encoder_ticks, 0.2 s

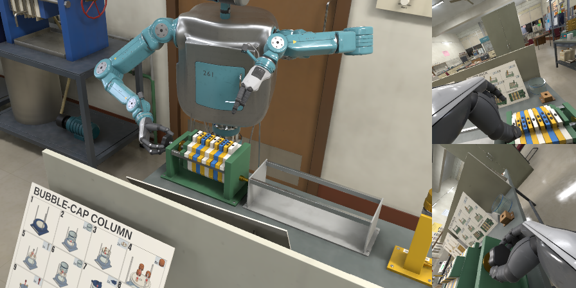R joints 27 53 -49 121 7 -18 155, 486 -97 103, 26 97 1, 85 -22 -47, 44, tips 14 15 124, 21 74 125, 4 75 125. L joints 135 58 -110 129 67 -56 91, 505 154 289, 18 -37 -91, -98 -4 -17, 42, tips 15 -8 124, 15 -85 126, 6 -43 74. Torso joints 253. Base. Camera 1773 429 961, -82 -22 -53, -27 96 2
2352,2655,1490,3427,2123,1845,3812,44,14,15,124,21,74,125,4,75,125,3586,2712,796,3520,2807,1416,3080,42,15,-8,124,15,-85,126,6,-43,74,253,0,0,2048

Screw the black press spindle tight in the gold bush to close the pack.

2561,2722,1322,3436,2457,1787,3829,29,16,35,120,21,62,122,4,67,123,3586,2712,796,3521,2807,1416,3079,42,16,-7,124,15,-85,126,6,-44,73,253,0,0,2048
